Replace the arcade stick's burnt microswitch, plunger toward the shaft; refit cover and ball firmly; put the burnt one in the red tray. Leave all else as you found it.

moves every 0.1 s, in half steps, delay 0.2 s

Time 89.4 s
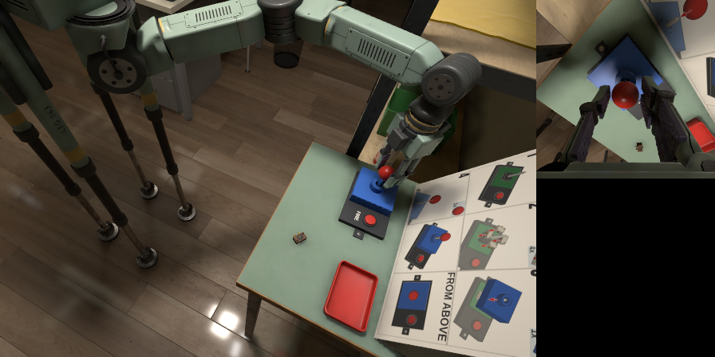C554 R577628349500600500547500412042e510573410

R500500500500386500500
R499500498500404500500
R500498500498430501500
R500500500498464501500
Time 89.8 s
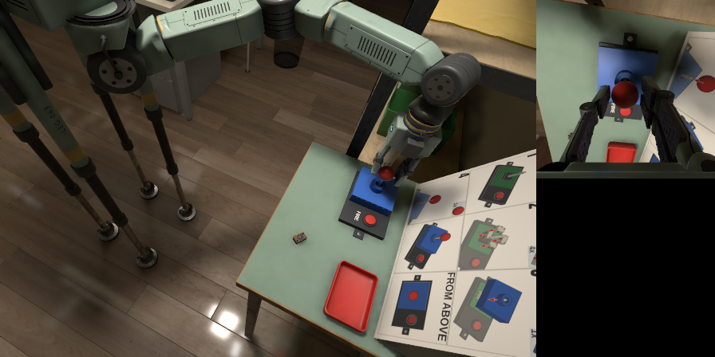C554 R577628349500600500597500477042e510570410

R500500500500486500500
hold
R500500500
R501500502500502500460
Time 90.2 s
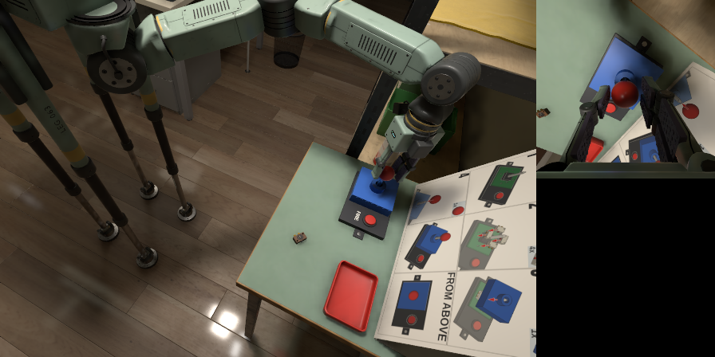C554 R577628349500600500599500511042e509569410

R500500500500510500460
R500500500500524500460
R499500498500560500500
R500500500500594500500
